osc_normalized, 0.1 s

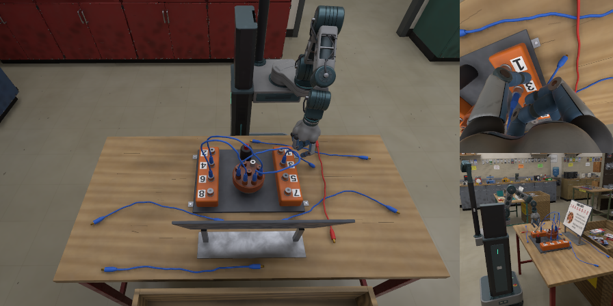R 62 -489 123, -6 -9 -99, 43 -90 5, 30, tips 0 -27 157, -15 0 130, 0 22 157, 23 0 97. Base. Camera -252 -1186 990, 1 62 -78, 100 -2 0

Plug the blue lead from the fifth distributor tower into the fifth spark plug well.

[0.109, -0.034, -0.072, 0.050, -0.018, -0.067, 0.62, 0.000, 0.000, 0.000, 0.000, 0.000, 0.000, 0.000, 0.000, 0.000, 0.000, 0.000, 0.000, 0.000, 0.000, 0.000]
